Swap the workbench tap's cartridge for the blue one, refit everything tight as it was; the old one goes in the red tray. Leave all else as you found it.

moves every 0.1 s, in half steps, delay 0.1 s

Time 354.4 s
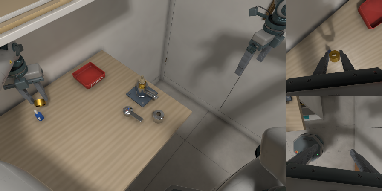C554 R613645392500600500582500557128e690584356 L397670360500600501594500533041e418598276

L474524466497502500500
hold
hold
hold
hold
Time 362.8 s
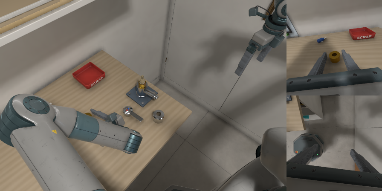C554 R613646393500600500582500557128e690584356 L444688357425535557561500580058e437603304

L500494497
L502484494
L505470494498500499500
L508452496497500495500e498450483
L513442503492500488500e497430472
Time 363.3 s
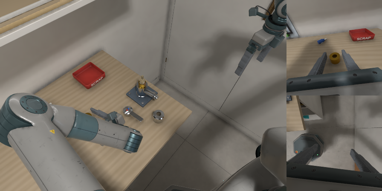C554 R613646392500600500582500557128e690584356 L445684356426537556560500580058e437599302

L534432518484502479500e502412466
L557432534477502471500e507410467
L580434548474504466500e521416478
L594442556472504464500e530432491
L603448561472504464500e537446505
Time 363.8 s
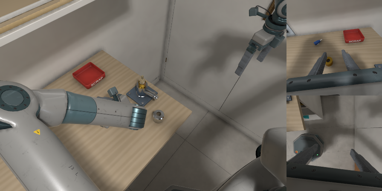C554 R613645392500600500582500557128e690584356 L457670364436559549562501579058e440581297

L605452561471504463500e538464513
L605454561472504462500e538476520
L607456559472504462500
L607456559472504464500
L608458560472504464474
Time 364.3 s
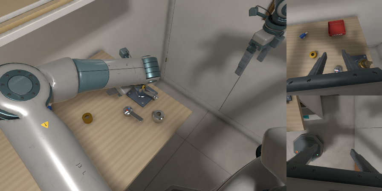C554 R613645392500600500582500557128e690584356 L481660379457584534563501577058e449575302

L611468560472504464500
L609482556472504464500
L591506544473504467500
L568528530477504471500
L538540513485502480500
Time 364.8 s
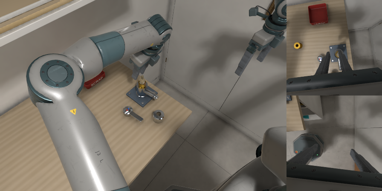C554 R613646393500600500582500557128e690584356 L502658390481597515566501575032e461583314

L517538504
L504526498
hold
hold
hold
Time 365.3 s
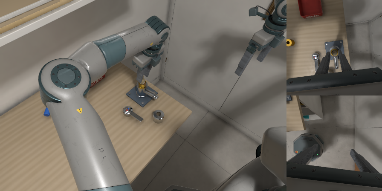C554 R613645392500600500582500557128e690584356 L505664391486598513566500575032e461588317

hold
hold
hold
L498496496
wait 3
L500498497500500500468
hold
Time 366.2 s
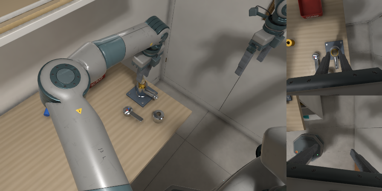C554 R613646392500600500582500557128e690584356 L504663391486598513566500575027e461587316

hold
hold
L500494497
L500474497
L498450499
L490436500500502500500
